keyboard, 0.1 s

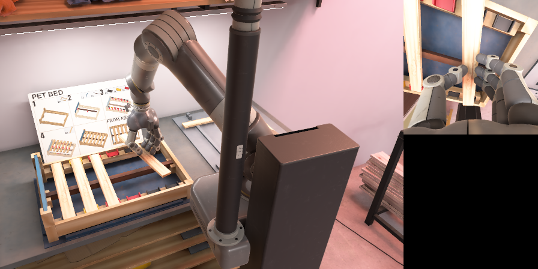R -197 785 1110, -2 100 1, 76 1 65, 15, tips 0 -19 176, 30 19 178, 0 19 178, -30 19 178. Base. Camera 919, 2 54 84, 100 -3 0

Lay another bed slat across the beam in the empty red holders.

> a17 s15 e4 x15
